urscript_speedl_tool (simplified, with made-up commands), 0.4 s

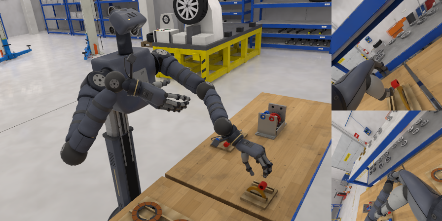R 10 355 942, 75 21 63, 54 37 -76, 96, tips 15 -12 123, 21 106 124, 4 106 125, -13 107 122, -28 104 102. L 298 688 868, 26 94 -23, -71 34 62, 40, tips 15 -19 124, 23 -75 125, 6 -75 125, -10 -40 66, -21 -40 59. Base. Camera 827, -3 41 91, 100 8 0

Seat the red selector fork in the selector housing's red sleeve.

right: speedl(in_tool([0.000, 0.000, 0.000, 0.00, 0.00, 0.00]), a=5)
right: rq_move(0)
right: set_thumb([0.000, 0.000, 0.000])
right: set_index([0.000, 0.000, 0.000])
right: set_middle([0.000, 0.000, 0.000])
right: set_ring([0.000, 0.000, 0.000])
right: set_little([0.000, 0.000, 0.000])
left: speedl(in_tool([0.000, 0.000, 0.045, 0.00, 0.00, 0.00]), a=5)
left: rq_move(148)
left: set_thumb([0.000, 0.000, 0.000])
left: set_index([0.000, 0.000, 0.000])
left: set_middle([0.000, 0.000, 0.000])
left: set_ring([0.000, 0.000, 0.000])
left: set_little([0.000, 0.000, 0.000])
set_base([0.000, 0.000, 0.000])
